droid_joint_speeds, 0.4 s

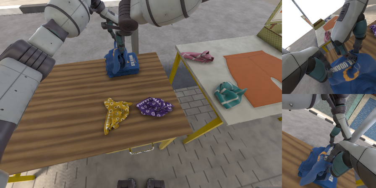R joints 134 16 -122 94 69 -44 83, 799 121 997, -3 12 -99, 98 21 0, 0, tips 20 51 151, 31 72 154, 5 72 154. L joints 98 25 -53 54 87 -84 -56, 921 160 1001, 0 6 -100, -21 98 6, 0, tips 25 -50 152, 28 -72 155, 6 -67 153. Torso joints 459. Base. Head 0 56. Camera 198 1 1405, 56 0 -83, 0 -100 0

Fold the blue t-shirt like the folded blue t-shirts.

[0.09, -0.13, 0.09, -0.04, 0.12, -0.23, -0.08, 1.00, 0.000, 0.000, 0.000, 0.000, 0.000, 0.000, 0.000, 0.000, 0.000, 0.03, 0.09, 0.08, 0.07, 0.08, -0.08, 0.01, 1.00, 0.000, 0.000, 0.000, 0.000, 0.000, 0.000, 0.000, 0.000, 0.000, -0.003, 0.000, 0.000, 0.000, 0.00, 0.00]
